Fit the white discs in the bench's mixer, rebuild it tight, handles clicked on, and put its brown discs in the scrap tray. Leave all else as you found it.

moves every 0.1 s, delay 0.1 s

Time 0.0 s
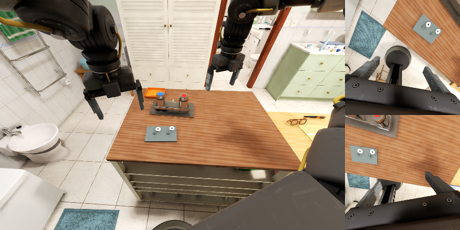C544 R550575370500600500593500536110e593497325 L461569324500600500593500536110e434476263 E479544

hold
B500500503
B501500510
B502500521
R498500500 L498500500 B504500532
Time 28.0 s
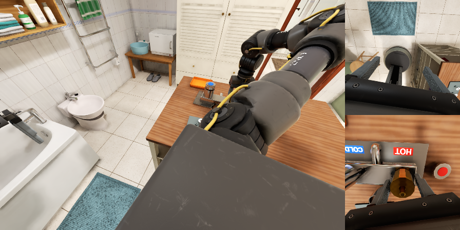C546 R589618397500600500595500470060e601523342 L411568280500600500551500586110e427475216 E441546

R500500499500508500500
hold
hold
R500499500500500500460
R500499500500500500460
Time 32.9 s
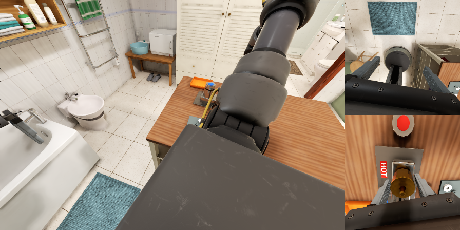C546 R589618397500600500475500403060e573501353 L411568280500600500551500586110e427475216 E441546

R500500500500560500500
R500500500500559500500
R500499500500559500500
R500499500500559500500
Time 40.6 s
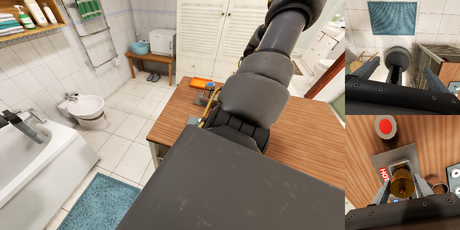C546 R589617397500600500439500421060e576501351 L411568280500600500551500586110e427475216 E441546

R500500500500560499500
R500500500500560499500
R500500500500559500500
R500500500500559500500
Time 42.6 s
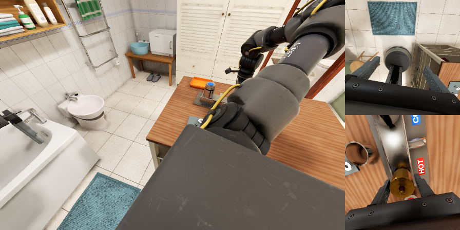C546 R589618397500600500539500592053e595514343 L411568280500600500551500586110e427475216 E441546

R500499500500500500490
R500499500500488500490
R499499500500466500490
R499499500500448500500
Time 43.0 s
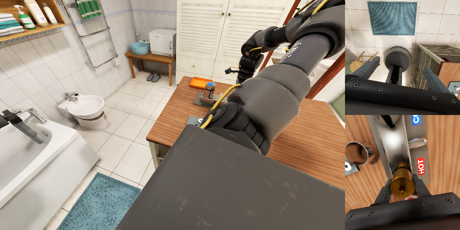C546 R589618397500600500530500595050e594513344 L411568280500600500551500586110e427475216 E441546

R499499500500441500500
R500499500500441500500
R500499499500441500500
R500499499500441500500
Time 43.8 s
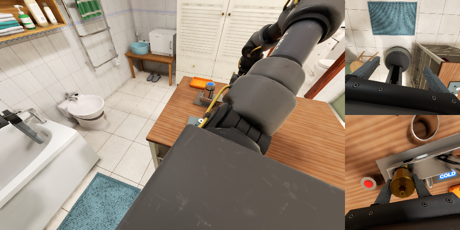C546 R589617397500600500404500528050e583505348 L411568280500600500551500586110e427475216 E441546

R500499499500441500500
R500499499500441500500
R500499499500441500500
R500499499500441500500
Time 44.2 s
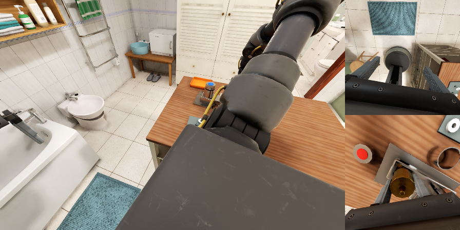C546 R589617397500600500413500450050e577502351 L411568280500600500551500586110e427475216 E441546

R500499499500441500500
R501498499500441500500
R501498499500441500500
R501497499500453500500
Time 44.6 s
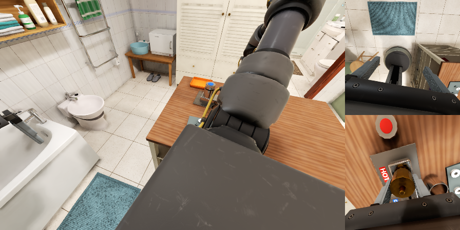C546 R589617397500600500476500403050e571500354 L411568280500600500551500586110e427475216 E441546

R501496499500474500500
R500496500
hold
R500498500
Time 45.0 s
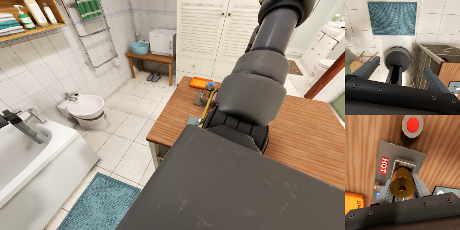C546 R589616397500600500509500400050e569499355 L411568280500600500551500586110e427475216 E441546

hold
hold
R500484500
R500468500
R502451500500502500500
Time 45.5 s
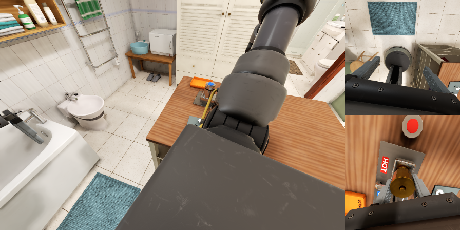C546 R589611397500600500509500400050e567496352 L411568280500600500551500586110e427475216 E441546

R505447500500505500500
R516455504500507500500
R528474509500508500500
R540501513500509500500
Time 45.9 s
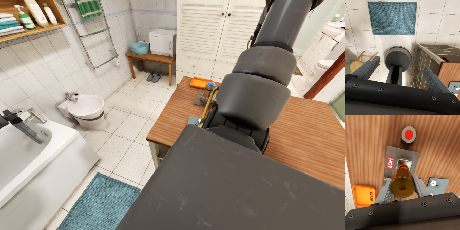C546 R595594399500600500501500400050e567489347 L411569280500600500551500586110e428475217 E441546

R545522515500510500500
R544536514500511500500
R541541513500511499500
R537545511500511499500
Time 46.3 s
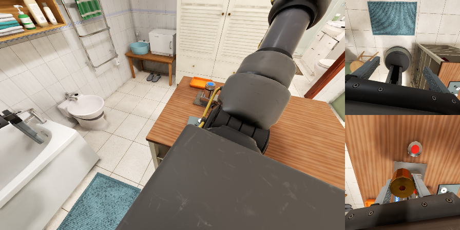C546 R611606404499600500486499401050e577504352 L411568280500600500551500586110e427475216 E441546

R533548510501510499500
R527551508501510499500
R521550507501510499500
R513541504500507499500
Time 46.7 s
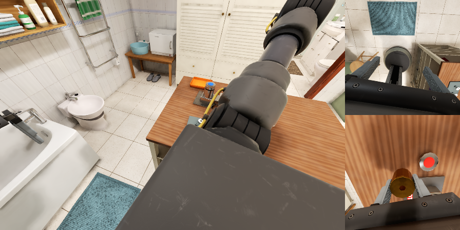C546 R623625408500600500473500404050e585523358 L411568280500600500551500586110e427475216 E441546

R505528502500504500500
R501514500
hold
hold
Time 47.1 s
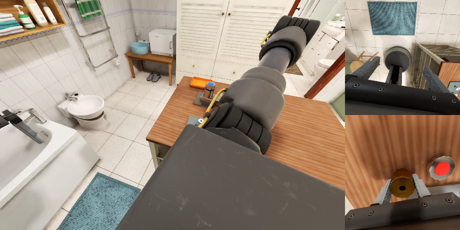C546 R624633409500600500469500405050e587530360 L411568280500600500551500586110e427475216 E441546

hold
hold
R500500500500500500516
hold
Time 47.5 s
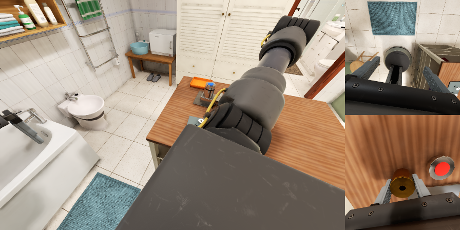C546 R624633408500600500469500405050e587530359 L411568280500600500551500586110e427475216 E441546

hold
hold
R500493499
R500480499
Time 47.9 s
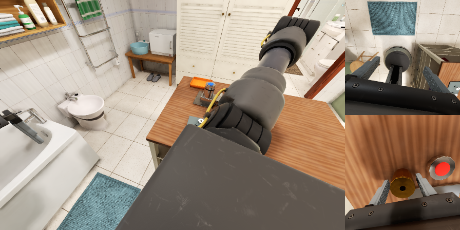C546 R624632408500600500469500405066e587530359 L411568280500600500551500586110e427475216 E441546

R498468499
R494465498500501500500
R486464495500502500500
R474463491500503500500e489459487
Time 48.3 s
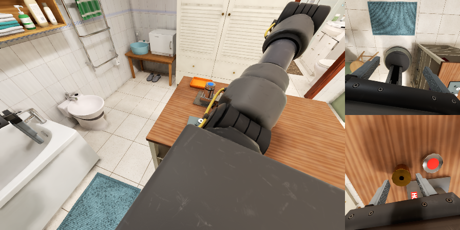C546 R622619408500600500468500405066e584519357 L411568280500600500551500586110e427475216 E441546

R463463488500503500500e485453484
R457466486500503500500e483455483
R453472485 L499500499
R450481484500503500500
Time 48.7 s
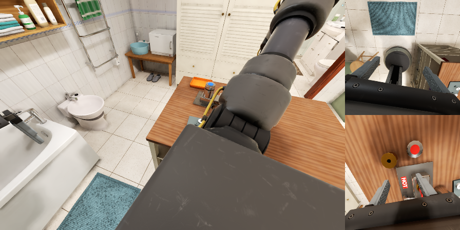C546 R606606403501600501464501407066e578501351 L411569280500600500551500586110e427475216 E441546

R452497485499503501500
R460516487499503501500
R472530491499502501500
R485533495500502500500
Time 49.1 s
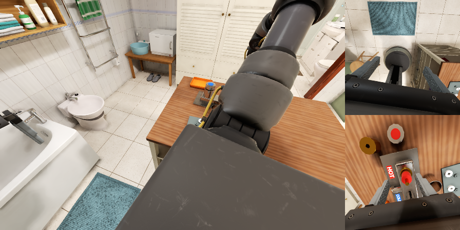C546 R590610398500600500461500408066e574497350 L411569280500600500551500586110e427475216 E441546

R495526498500502500500
hold
R500503500
hold
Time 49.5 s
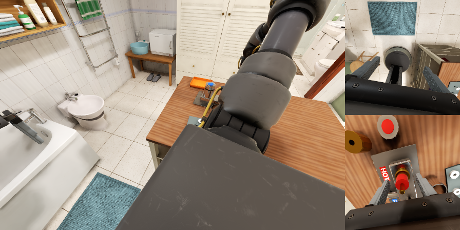C546 R589617397500600500459500409066e575501351 L411569280500600500551500586110e427475216 E441546

hold
R500500500500500500460
R500500500500500500460
R500499500500500500460
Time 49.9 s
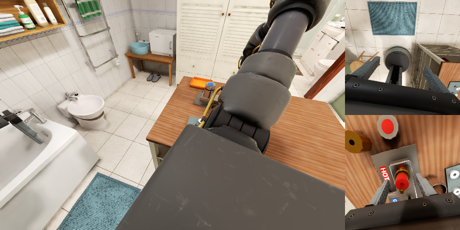C546 R589617397500600500460500409059e575501352 L411569280500600500551500586110e427475216 E441546

R500499499500500500460
R500499499500500500460
R500500499500500500469
R500498500
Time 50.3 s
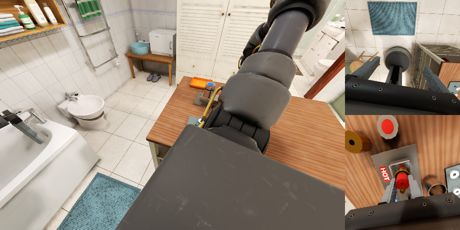C546 R589617397500600500460500409029e575501352 L411569280500600500551500586110e427475216 E441546

R500489500
R501480500
R507478499
R517484498
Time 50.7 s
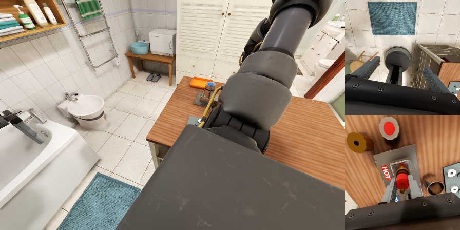C546 R590611397500600500460500409029e574497349 L411569280500600500551500586110e427475216 E441546

R533491498
R546496499
R554501499
R555506498
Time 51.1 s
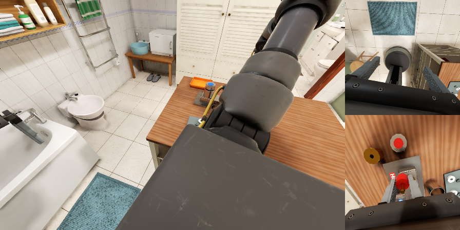C546 R605609396500600500459500409029e579500348 L411569280500600500551500586110e427475216 E441546

R553512497
R551518497
R546527498
R540535498
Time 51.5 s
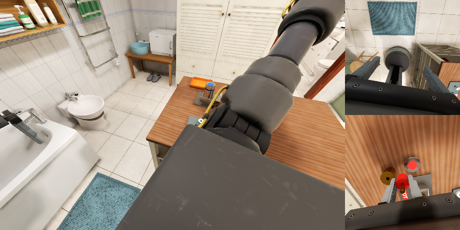C546 R626616396500600500459500409029e588511349 L411569280500600500551500586110e427475216 E441546

R529542499
R520544499
R509537500
R503525499
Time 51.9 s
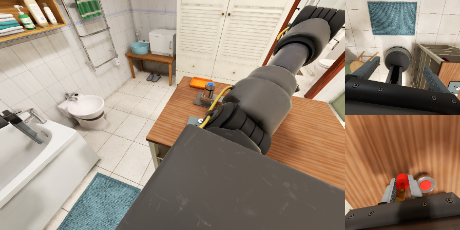C546 R634632395500600500460500408029e593527352 L411569280500600500551500586110e427475216 E441546

R500512499
hold
hold
hold
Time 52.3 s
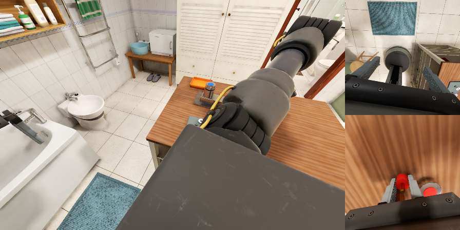C546 R635635395500600500459500409029e594529353 L411569280500600500551500586110e427475216 E441546

hold
R500501500500500500517
hold
hold
hold
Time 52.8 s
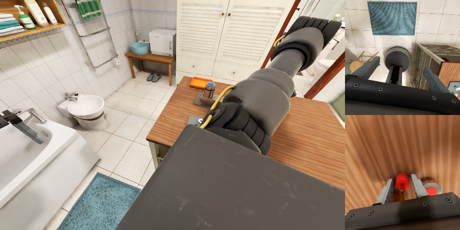C546 R635635395500600500460500409046e594529353 L411569280500600500551500586110e427475216 E441546

R500492500
R500478500
R500468499
R499467499
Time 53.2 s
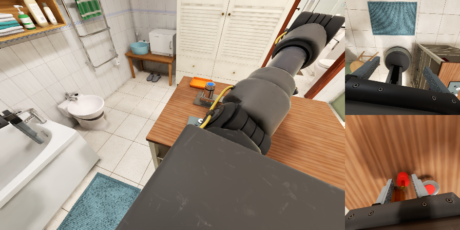C546 R635629395501600500460500409046e593524352 L411569280500600500551500586110e427475216 E441546

R492469500
R481472501
R468474501e486467493
R458473501
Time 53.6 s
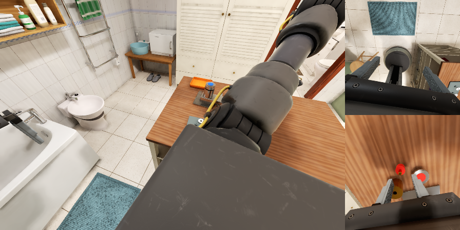C546 R628617395501600500459500409046e588513350 L411569280500600500551500586110e427475216 E441546

R451473501
R448476502
R447483502
R446491502500500501500
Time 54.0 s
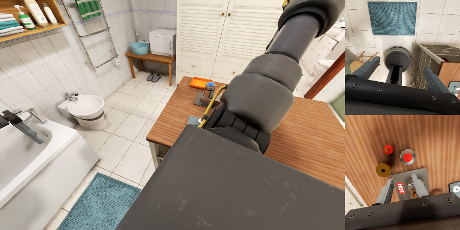C546 R609608396501600500460500409046e580500348 L411569280500600500551500586110e427475216 E441546

R449504502
R454520502
R467530501
R481533501
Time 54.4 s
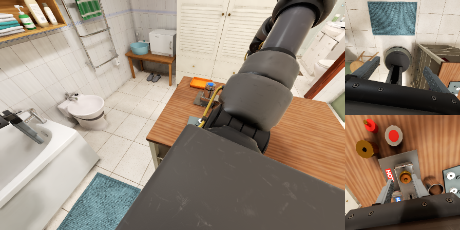C546 R591614397500600500460500409046e575499351 L411569280500600500551500586110e427475216 E441546

R494525501
R499513500
hold
hold
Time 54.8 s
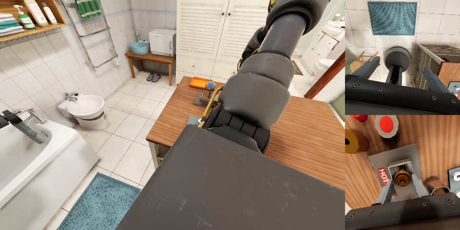C546 R589621397500600500460500409046e576503353 L411569280500600500551500586110e427475216 E441546

hold
R500500500500500500460
R500500500500500500460
R500500500500500500460
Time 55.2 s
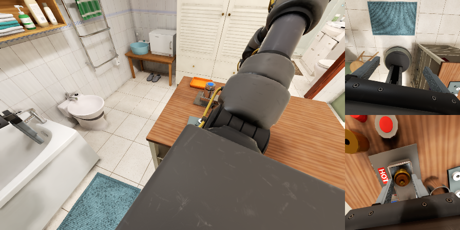C546 R589620397500600500460500409036e576503353 L411569280500600500551500586110e427475216 E441546

R500499499500500500464
hold
hold
R500498500
R500487500
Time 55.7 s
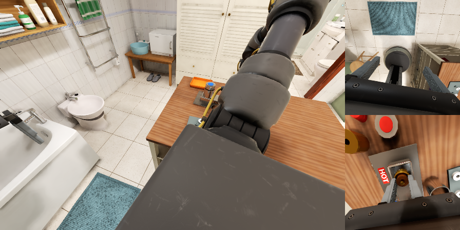C546 R589620397500600500460500409029e576503353 L411569280500600500551500586110e427475216 E441546

R500476500
R499475502501502500500
R496483505501505500500
R492492513501510500500
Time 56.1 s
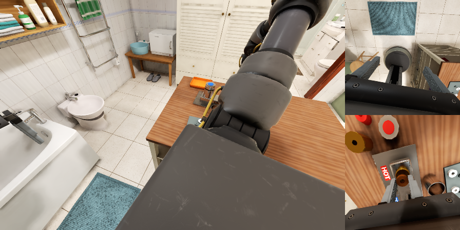C546 R589613398500600501458501409029e575498350 L411569280500600500551500586110e427475216 E441546

R488497521502515500500
R485500527503519500500
R484501529504520500500
R484502528504520500500
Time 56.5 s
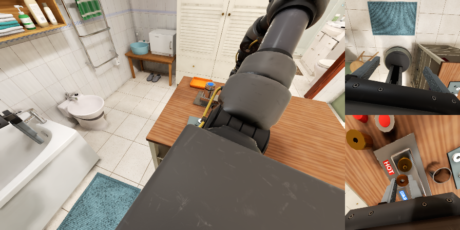C546 R584611406500600503440503420029e573501353 L411569280500600500551500586110e427475216 E441546

R484502528504520500500
R484503528504520501500
R484504528504520501500
R484504528504521501500
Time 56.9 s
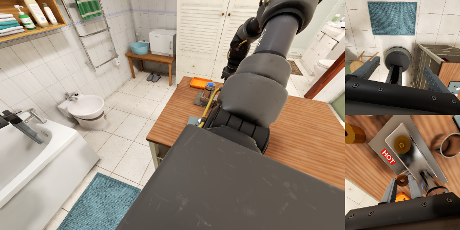C546 R578613417501600508420506440029e572506358 L411569280500600500551500586110e427475216 E441546

R485504528504521501500
R484504528504520502500
R484505527504520502500
R484505528504520502500
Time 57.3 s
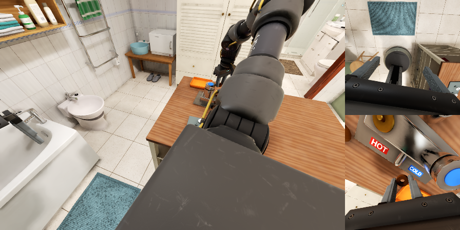C546 R571614428502599513407506465029e570513363 L411569280500600500551500586110e427475216 E441546

R485506528504520502500
R485507528504520503500
R484508527505520503500
R484508527505520503500
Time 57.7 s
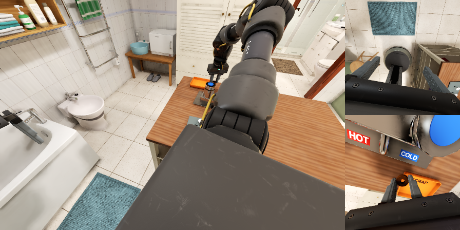C546 R565617439503599517400504492029e566521369 L411569280500600500551500586110e427475216 E441546

R485509527505520503500
R486511526504519503500
R486514524504519504500
R490515518504516503500
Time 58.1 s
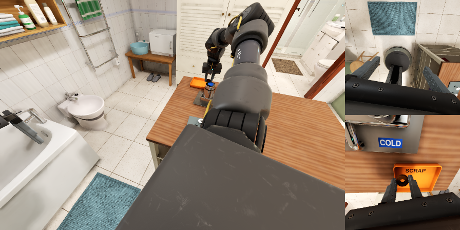C546 R559621450504598521402500519029e559530375 L411569280500600500551500586110e427475216 E441546

R494514511503512503500
R498508505502507502500
hold
hold
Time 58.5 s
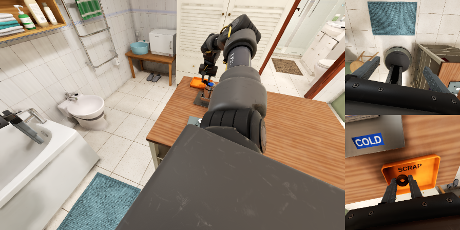C546 R557626454504597524406496534029e557535377 L411569280500600500551500586110e427475216 E441546

hold
hold
R497510498
R494520497
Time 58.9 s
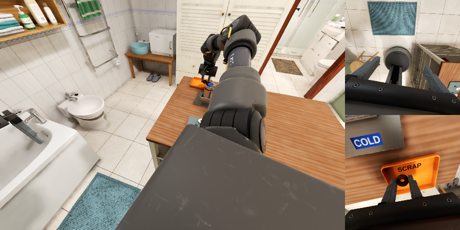C546 R557627454504597524406495533029e558535377 L411569280500600500551500586110e427475216 E441546

R494524497
R496519498
R498511499
hold
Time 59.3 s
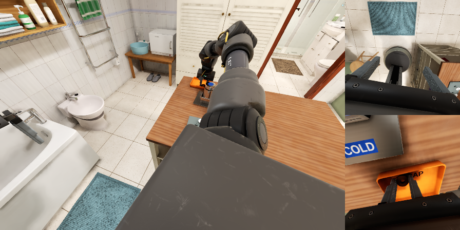C546 R555635453504597524406496534029e557539378 L411569280500600500551500586110e427475216 E441546

hold
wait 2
R500500500500500500517
hold
hold
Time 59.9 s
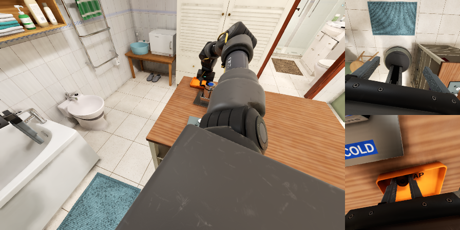C546 R555635453504597524406496533029e557539378 L411569280500600500551500586110e427475216 E441546

hold
hold
hold
R500491499
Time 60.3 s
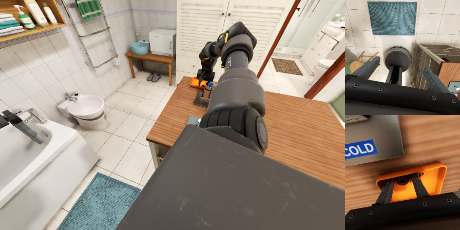C546 R555635453504597524406496533046e557539378 L411569280500600500551500586110e427475216 E441546

R500477499499500500500
R499461496
R499449490498500500500
R499445480497500501500
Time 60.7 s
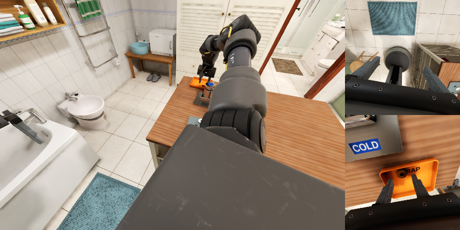C546 R555622451504597523406496533046e559531375 L411569280500600500551500586110e427475216 E441546

R501448471496500501500
R501454461495500501500
R502463453495500500500
R502471446495500500500
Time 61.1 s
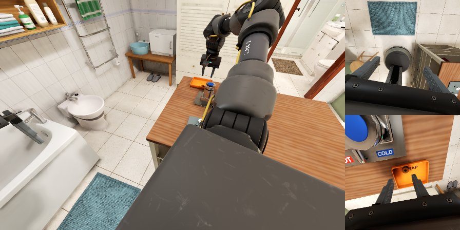C546 R555604438503598518406496534046e567516366 L411569280500600500551500586110e427475216 E441546

R503479442496500500500
R503486440496500500500
R502493438496500501500
R501499438495500501500
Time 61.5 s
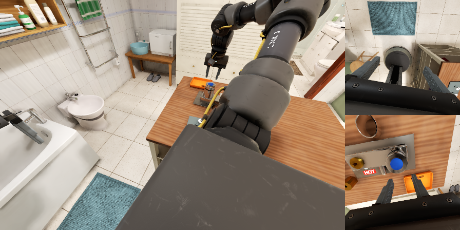C546 R556597415502599514406497534046e580506352 L411569280500600500551500586110e427475216 E441546

R501504439495500501500
R502508439495500500500
R502512439496500500500
R502517440496500500500
